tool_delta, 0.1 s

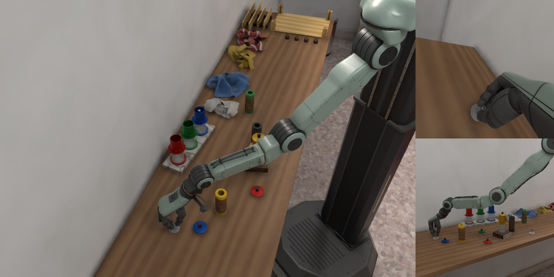R -166 1291 844, 0 100 0, -98 0 -18, 5, tips 19 41 149, 31 66 150, 8 65 150, -13 48 79. Base. Camera 2180, -2 70 71, 100 3 0

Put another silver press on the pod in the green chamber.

R500500500500500500495t501506498i500499500m500500499r500500496
